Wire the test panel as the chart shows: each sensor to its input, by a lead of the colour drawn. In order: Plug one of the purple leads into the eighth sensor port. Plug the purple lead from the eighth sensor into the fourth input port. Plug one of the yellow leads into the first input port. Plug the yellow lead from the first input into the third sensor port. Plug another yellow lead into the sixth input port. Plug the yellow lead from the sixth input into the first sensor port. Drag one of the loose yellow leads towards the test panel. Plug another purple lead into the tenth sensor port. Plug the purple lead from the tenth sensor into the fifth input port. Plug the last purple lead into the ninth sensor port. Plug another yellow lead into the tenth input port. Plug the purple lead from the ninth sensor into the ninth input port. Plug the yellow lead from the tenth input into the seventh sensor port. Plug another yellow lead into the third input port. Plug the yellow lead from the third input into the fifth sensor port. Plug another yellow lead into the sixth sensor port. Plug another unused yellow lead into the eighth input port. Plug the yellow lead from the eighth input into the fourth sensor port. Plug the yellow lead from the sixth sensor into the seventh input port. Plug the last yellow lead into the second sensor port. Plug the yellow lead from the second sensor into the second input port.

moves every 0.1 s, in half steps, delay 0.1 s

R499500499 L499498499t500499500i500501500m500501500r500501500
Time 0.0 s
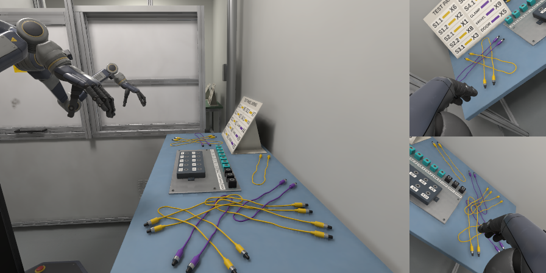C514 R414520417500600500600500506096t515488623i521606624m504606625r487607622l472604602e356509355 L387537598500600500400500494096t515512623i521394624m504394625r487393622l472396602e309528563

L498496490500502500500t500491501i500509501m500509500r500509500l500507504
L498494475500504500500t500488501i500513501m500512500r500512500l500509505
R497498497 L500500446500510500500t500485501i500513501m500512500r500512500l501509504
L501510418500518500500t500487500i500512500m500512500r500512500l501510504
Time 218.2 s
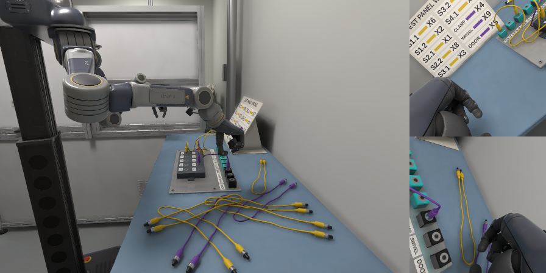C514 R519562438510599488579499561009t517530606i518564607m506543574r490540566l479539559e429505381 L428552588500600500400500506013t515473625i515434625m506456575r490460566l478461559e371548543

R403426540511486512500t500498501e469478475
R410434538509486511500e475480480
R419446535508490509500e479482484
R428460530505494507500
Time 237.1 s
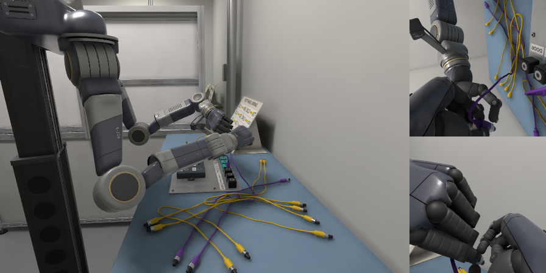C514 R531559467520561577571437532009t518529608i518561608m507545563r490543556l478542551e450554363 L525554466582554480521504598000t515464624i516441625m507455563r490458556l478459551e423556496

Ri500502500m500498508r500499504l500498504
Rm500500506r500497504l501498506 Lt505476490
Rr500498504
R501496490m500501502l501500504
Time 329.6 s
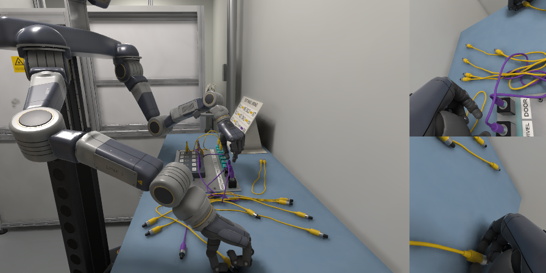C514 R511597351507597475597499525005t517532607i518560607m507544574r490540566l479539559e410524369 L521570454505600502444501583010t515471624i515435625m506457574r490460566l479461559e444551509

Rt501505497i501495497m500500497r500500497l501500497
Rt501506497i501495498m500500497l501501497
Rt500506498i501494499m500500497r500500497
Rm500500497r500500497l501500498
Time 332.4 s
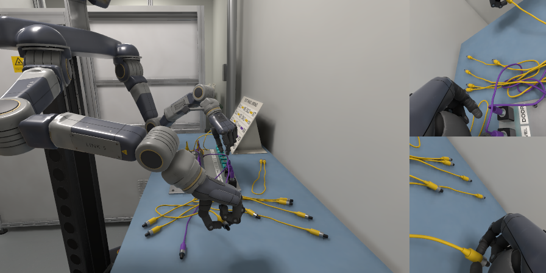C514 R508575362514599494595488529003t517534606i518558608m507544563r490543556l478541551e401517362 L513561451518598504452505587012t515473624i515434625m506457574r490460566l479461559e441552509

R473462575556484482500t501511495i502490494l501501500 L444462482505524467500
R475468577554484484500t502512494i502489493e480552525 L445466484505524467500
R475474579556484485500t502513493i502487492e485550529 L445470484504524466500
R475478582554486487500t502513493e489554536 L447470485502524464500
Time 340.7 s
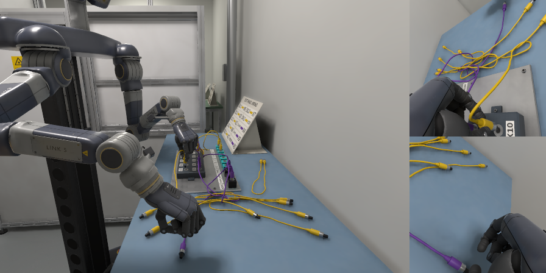C514 R484583362500600500600500498009t517529607i518564608m507543574r490540566l479539559e380522361 L477575465508600504445501583001t517465624i518442625m506455563r490458556l478458551e410564528

hold
hold
hold
hold
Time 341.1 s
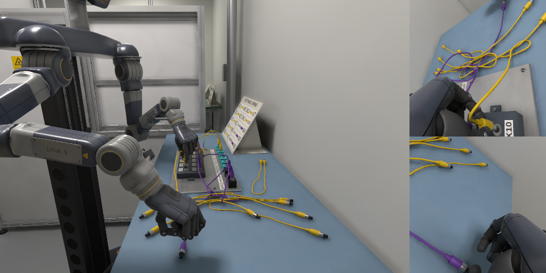C514 R484584362500600500600500498009t517529607i518564608m507543574r490540566l479539559e380522361 L477575465508600504445501583001t517465624i518442625m506455563r490458556l478458551e410564528

R497496503
hold
R499496501
hold
hold
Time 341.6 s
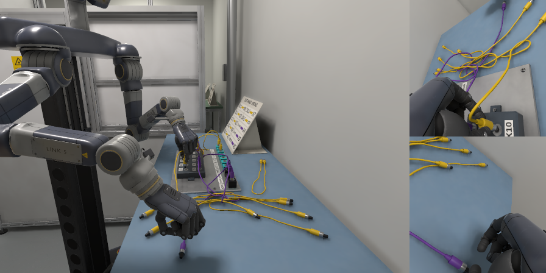C514 R484583362500600500600500498009t517529607i518564608m507543574r490540566l479539559e380522361 L477575465508600504445501583001t517465624i518442625m506455563r490458556l478458551e410564528

hold
L500502506497500497500
L503504508496500496500
L502504507
L499504504
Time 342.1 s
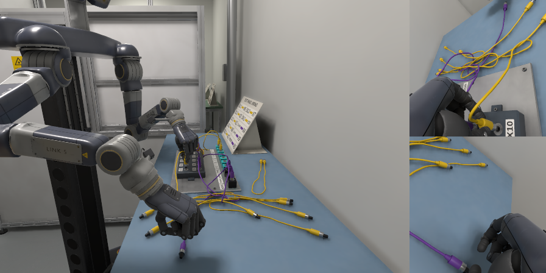C514 R484583362500600500600500498009t517529607i518564608m507543574r490540566l479539559e380522361 L478576466509600503445503583001t517465624i518442625m506455563r490458556l478458551e409564529

L499504501t505476490r500499500
L499504501
L499506501
L497508503
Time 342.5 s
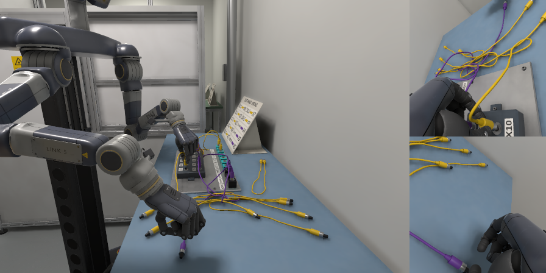C514 R484583362500600500600500498009t517529607i518564608m507543574r490540566l479539559e380522361 L478577466509600503445503583001t519465624i518442625m506455563r490457556l478458551e408564529

L497506503
hold
hold
L500508503
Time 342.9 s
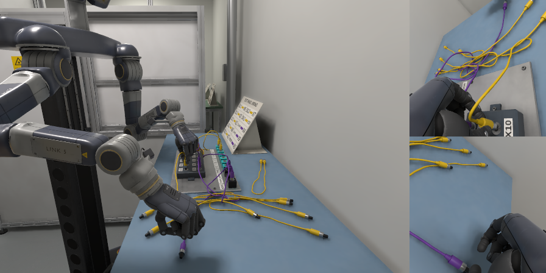C514 R483583362500600500600500498009t517529607i518564608m507543574r490540566l479539559e380522361 L478577466510599502445504583001t520465624i518442625m506455563r490457556l478458551e408564530

L499510504t502476490
L497510503
L497512503
hold
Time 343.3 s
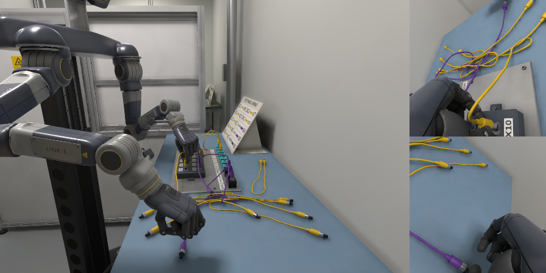C514 R483583362500600500600500498009t517529607i518564608m507543574r490540566l479539559e380522361 L478577466510599502445504583001t519465624i518442625m506455563r490457556l478458551e407564530

hold
L497504503
L497496503
L499492501
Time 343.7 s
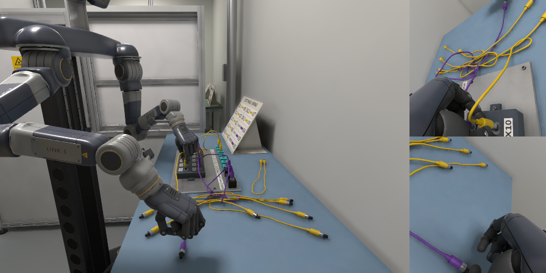C514 R484583362500600500600500498009t517529607i518564608m507543574r490540566l479539559e380522361 L478577466510600502445503583001t519465624i518442625m506455563r490457556l478458551e408564530

L499488501t501477490
L497490503
L497494503
hold
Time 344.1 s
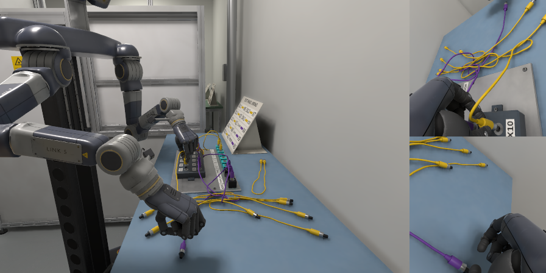C514 R484583362500600500600500498009t517529607i518564608m507543574r490540566l479539559e380522361 L477575466509600503445503583001t519465624i518442625m506455563r490457556l478458551e409564529

hold
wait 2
L500502506501500499500
hold
L500504506500500497500
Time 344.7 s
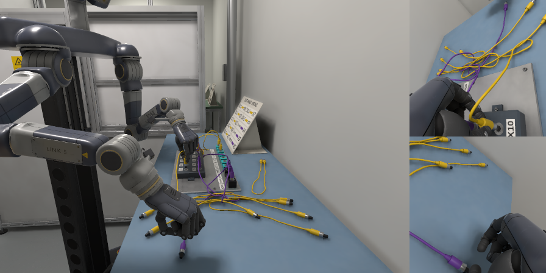C514 R484583362500600500600500498009t517529607i518564608m507543574r490540566l479539559e380522361 L478575466510599503445503583001t519465624i518442625m506455563r490457556l478458551e409564529

L500504503
L499504501
L499504501
L497506503
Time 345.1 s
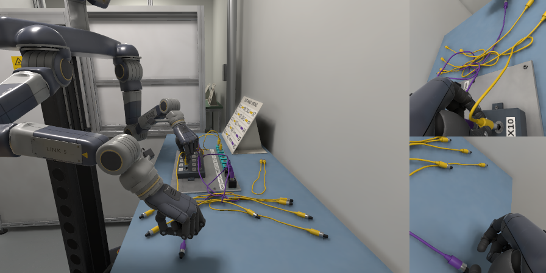C514 R484583362500600500600500498009t517529607i518564608m507543574r490540566l479539559e380522361 L478576466511599503445503583001t519465624i518442625m506455563r490457556l478458551e408564530

L497508503
hold
hold
Lt500477491i502523489
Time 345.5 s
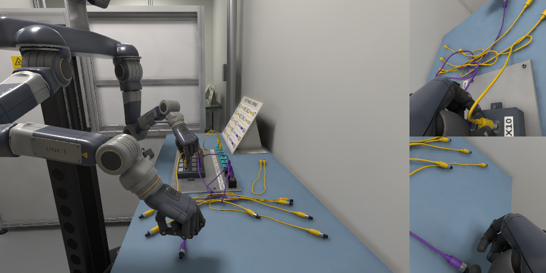C514 R483583362500600500600500498009t517529607i518564608m507543574r490540566l479539559e380522361 L478578466511599503445504583001t519464624i518442625m506455563r490457556l478458551e407564530

hold
hold
hold
L499506501
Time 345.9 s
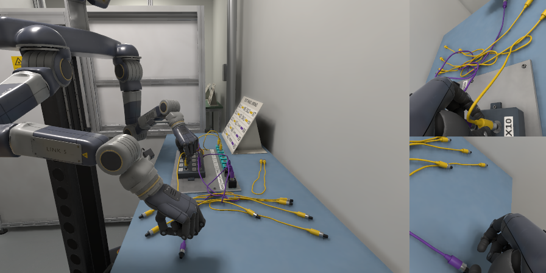C514 R484583362500600500600500498009t517529607i518564608m507543574r490540566l479539559e380522361 L478578466511599503445504583001t518465624i517442625m506455563r490457556l478458551e407564530

L499510501
L497512503
L497514503
hold
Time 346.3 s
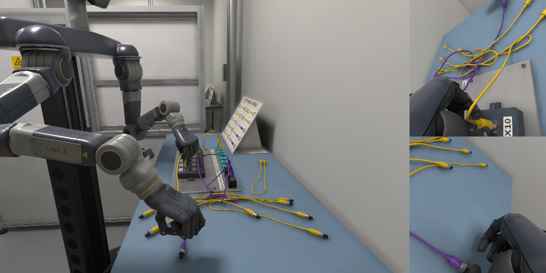C514 R483583362500600500600500498009t517529607i518564608m507543574r490540566l479539559e380522361 L478578466511599503445504583001t517465624i517442625m506455563r490457556l478458551e407564530

hold
hold
L499506504
L499504504t501483494i502517493
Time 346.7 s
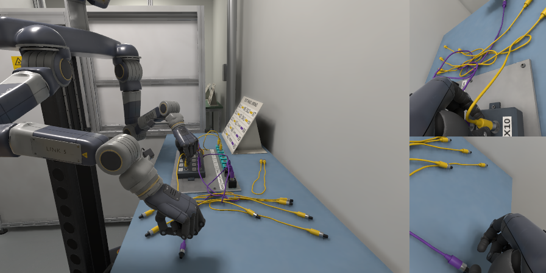C514 R483583362500600500600500498009t517529607i518564608m507543574r490540566l479539559e380522361 L478579466511599503445504583001t517465624i516442625m506455563r490457556l478458551e406564531

L499502504t501494498i501506498
Lt500501500i501499500
Lt500502500i500498500
Lt500503500i500497500
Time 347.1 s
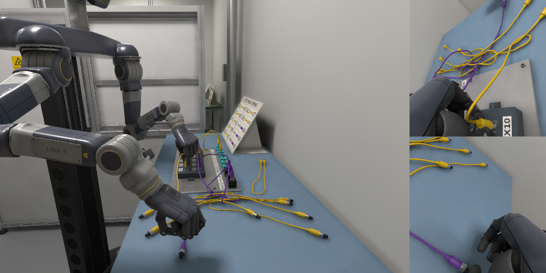C514 R484583362500600500600500498009t517529607i518564608m507543574r490540566l479539559e380522361 L478579466511599503445504583003t517466624i516441625m506455563r490457556l478458551e406564530

hold
Lt500502500
Lt499502500i499499500m500501504r500502503l500501503
Li499498500r500501503
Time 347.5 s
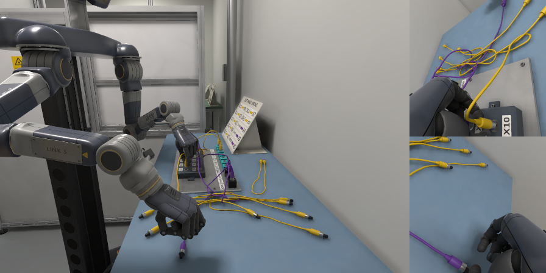C514 R484583362500600500600500498009t517529607i518564608m507543574r490540566l479539559e380522361 L478579467511599503445503583007t517469624i516438625m506455563r490457556l478458551e406564531

L499496501m500502505r500502506l501502506
L499494501t499501500m500500506r500501504l500501503
Lr500500504l500500503
Lm500500503r500500502l500500502
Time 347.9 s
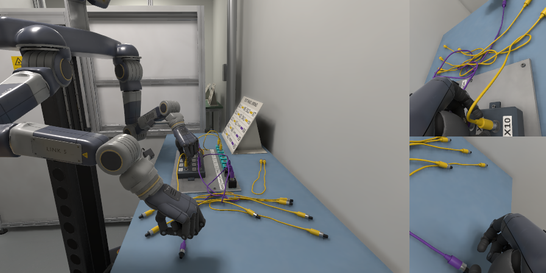C514 R484583362500600500600500498009t517529607i518564608m507543574r490540566l479539559e380522361 L478578466511599503445504583009t516470624i515436625m506457570r490459562l478460556e407564530

Lm500500502r500500502
Lm500500502r500500502
Lr500500502l501500501
L499500501499500504500m500499502r500501501
L500500500498500511500r500501501
L501500501498500511500l500501501
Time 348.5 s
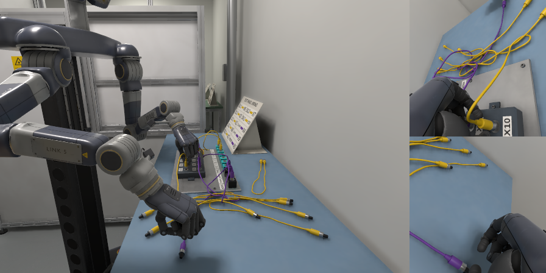C514 R484583362500600500600500498009t517529607i518564608m507543574r490540566l479539559e380522361 L478578466510599503445503583009t516470624i515436625m507457573r490459566l479460559e407564530

L500500500496500510500
hold
L499498501500500503500
hold
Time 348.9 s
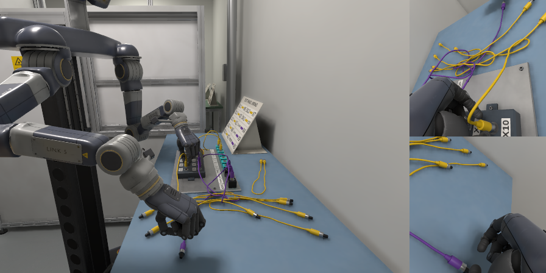C514 R484583362500600500600500498009t517529607i518564608m507543574r490540566l479539559e380522361 L478579466502600501445500583009t516470624i515436625m507456574r490460566l479461560e409564528

Lt499497500i500504500
hold
Li500504500
Lt500497500i500504500
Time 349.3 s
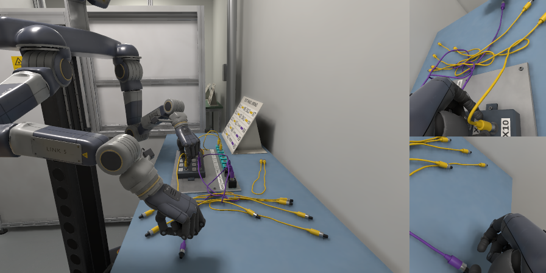C514 R484583362500600500600500498009t517529607i518564608m507543574r490540566l479539559e380522361 L478578466502600502445500583006t515468624i515439625m507456574r490460566l479461560e410564528

Li500504500
Lt500501500i500501500
Lt501492498i502509497m500500499r500500499l500499499
Lt502483494i503518493m500500497r500500497l501500497
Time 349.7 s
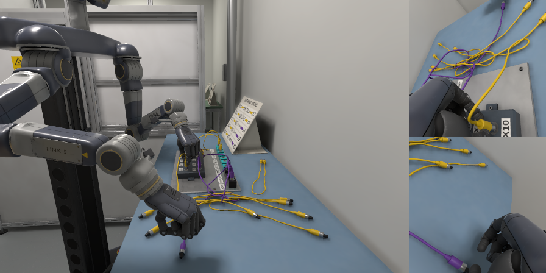C514 R484583362500600500600500498009t517529607i518564608m507543574r490540566l479539559e380522361 L478578466502600501445500583004t515468624i516441626m507456574r490460566l479461560e410564528

Lt503476490i504523489l501500497
Lm500500497r500500497l501500497
Lt502477491i504523489m500500497r500500497l501500497
Lm500500497r500500497
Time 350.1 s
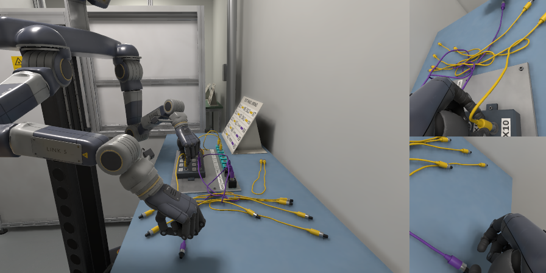C514 R484583362500600500600500498009t517529607i518564608m507543574r490540566l479539559e380522361 L478579466502600501445500583001t515465623i517443625m507456572r490460563l479461557e410564528

Lm500500497r500500497l500500498
hold
Lt504477491m500500497r500499497l500499498
hold
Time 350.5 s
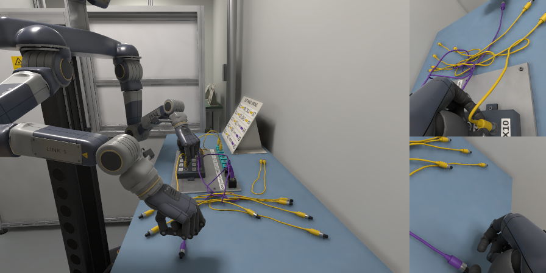C514 R484583362500600500600500498009t517529607i518564608m507543574r490540566l479539559e380522361 L478578466502600501445500583001t514465623i517443625m507456567r491460559l479461554e410564528

Lm500500497l500499498
Lm500500497r499499499l500499499
hold
hold
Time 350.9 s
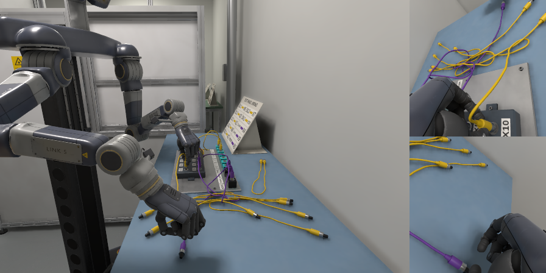C514 R484583362500600500600500498009t517529607i518564608m507543574r490540566l479539559e380522361 L478578466502600501445500583001t515465623i517443625m507456563r490459557l479459552e410564528

Lm500499499r500499499l500499499
L499500504
hold
Lt505477491r500498499
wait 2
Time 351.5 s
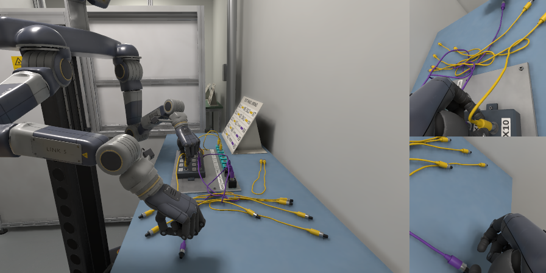C514 R484583362500600500600500498009t517529607i518564608m507543574r490540566l479539559e380522361 L478578466502600501445500583001t515465623i517443625m507455562r490458556l478458551e410564528

L496502502504500493500
L493502502508500488500
L493502502
L496506502
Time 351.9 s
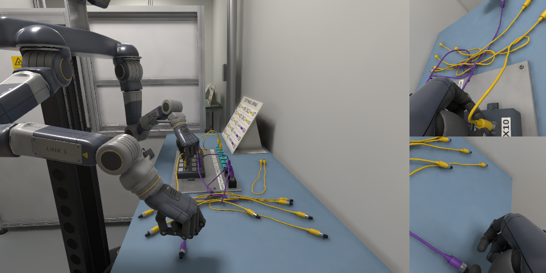C514 R484583362500600500600500498009t517529607i518564608m507543574r490540566l479539559e380522361 L477578466506600504445500583001t515465623i517443625m507455562r490457556l478458551e409564529

L497510503
L499514504
L498518506
L496522504
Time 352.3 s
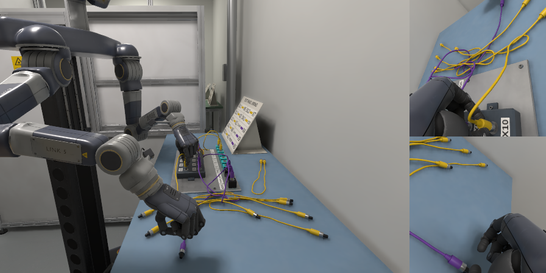C514 R483583362500600500600500498009t517529607i518564608m507543574r490540566l479539559e380522361 L477579466508600504445501583001t515465623i517443625m507455562r490457556l478458551e408564529

L496522504
L498522506501500501500
hold
L496516504
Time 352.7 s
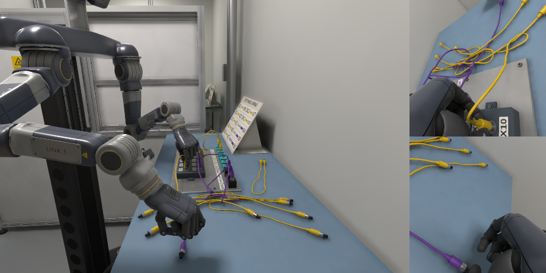C514 R483583362500600500600500498009t517529607i518564608m507543574r490540566l479539559e380522361 L477580466508600504445501583001t515465623i517443625m507455562r490457556l478458551e408564530

hold
R500498503
R500500503 Lt505479492i503521491
R499510504500502500500 L496510504t505481493i503518492
R498522506500504500500 L496506504t503486496i501513495
R499534504500504500500 Lt500495499i499506498
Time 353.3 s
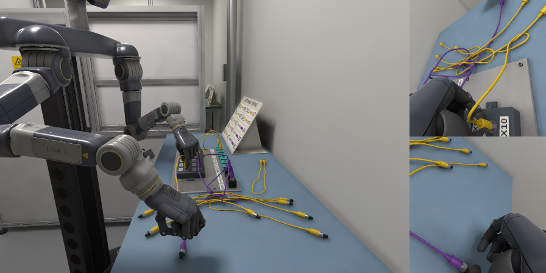C514 R483584363500600500600500497009t517529607i518564608m507543574r490540566l479539559e380523361 L478580466508600504444501583001t516465623i519443625m507455562r490457556l478458551e408564530

R499540501 L495506503t499501500i499500500
R497538503 L496502504t499502500i499498500
R497532503 L497494503t500503500i499498500
R497524503 L497480503
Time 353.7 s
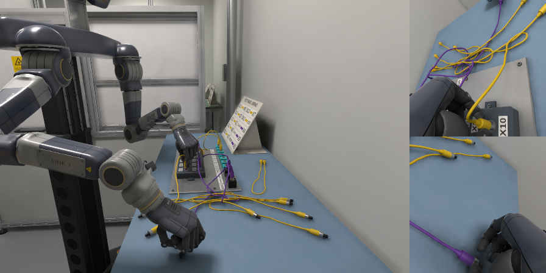C514 R483593363500600501600500496009t517529607i518564608m507543574r490540566l479539559e381527364 L477581466507600505445500583004t515467624i517440625m507455562r490457556l478458551e408564530

R499514501e507500501 L497470503
R499506501 L499464501i500500499
R499502501 L499464501t500501500i500499499m500500502r500501502l500501501
R500504503i500501500 L499470501i499498500m500501505r500502504l500502504
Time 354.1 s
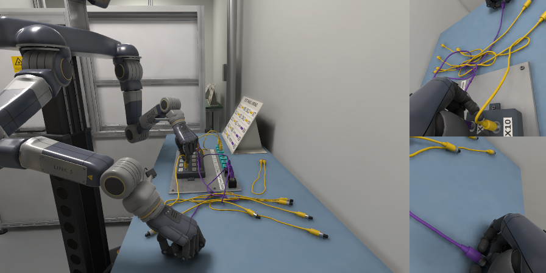C514 R483597363500600500600500496009t517529607i518564608m507543574r490540566l479539559e381528364 L477575466507600505445500583007t515469624i516439625m507455562r490457556l478458551e410564528

R499506504i500501500 L499482501i499497501m500503506r500504505l501502506
L500490503t500501501m500500505r500502506
R497504503 Lm500500503r500500504
Lm500500502r500499503l500500502
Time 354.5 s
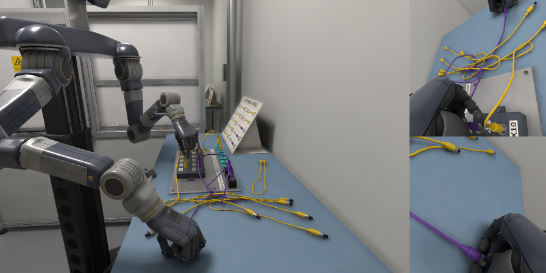C514 R483597363500600500600500496009t517530606i518564607m507543574r490540566l479539559e381528365 L477570466507600505445500583008t515470624i515436625m507457568r490460561l479461556e413563526

Rt500504500i500497501 Lm499500502r500500502
Rt500505500i500496501 L499500501m499500502r500500502l500500502
Ri500496501 Lm500500502r500500502
Ri500496500 Lm500500502
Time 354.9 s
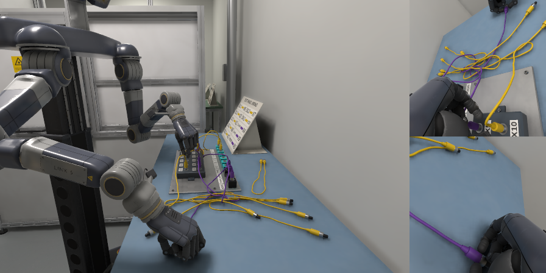C514 R484597363500600500600500496005t517533606i518562607m507543574r490540566l479539559e381528365 L477570466507600505445500583009t515470625i515436626m506457571r490460565l479461558e413563526

Rt500497500i500500501 Lm500500502
Rt500500499i500498499m500500499r500500499 Lm500500502
Rt501504498i501495498m500500497r500500497l500500498
Rt501507497i501493497l501500497
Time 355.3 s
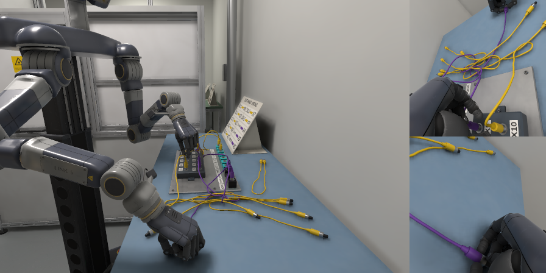C514 R484597363501600500600499496004t517532606i518560607m507543574r490540566l479539559e381528365 L477570466507600505445500583009t515470625i515436626m506457573r490460566l479461559e413563526

Rm500500497r500500497
Rt501506497i501494498m500500497r500500497l501501497
Rm500500497r500500497
Rm500500497r500500497l500500498
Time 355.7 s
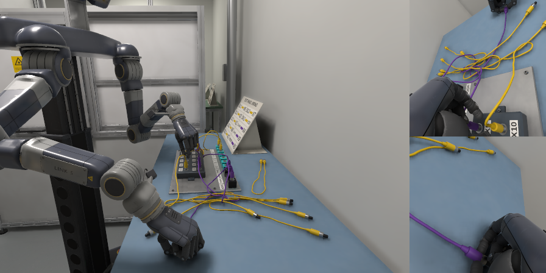C514 R484597363500600500600500496002t518534605i518558606m507543570r490540562l479539556e381528365 L477570466507600505445500583009t515470625i515436626m506457574r490460566l479461559e413563526

Rt500506498m500500497r500501497l500500498
R497496503
R497488503i501493498m500500497r500501498l500501498
R499476501
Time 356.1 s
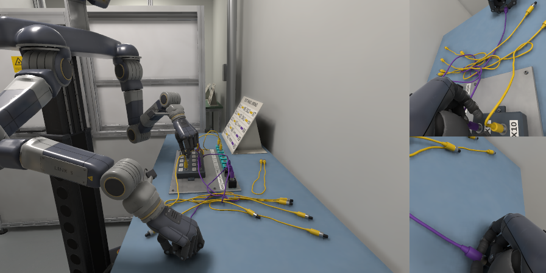C514 R484597363500600500600500496001t518535605i518559606m507543566r490540559l479540553e381528365 L477570466507600505445500583009t515470625i515436626m506457574r490460566l479461559e413563526

R499466501
R499462501t501507497m500501499r500501499l500501499
R499464501
R497478503
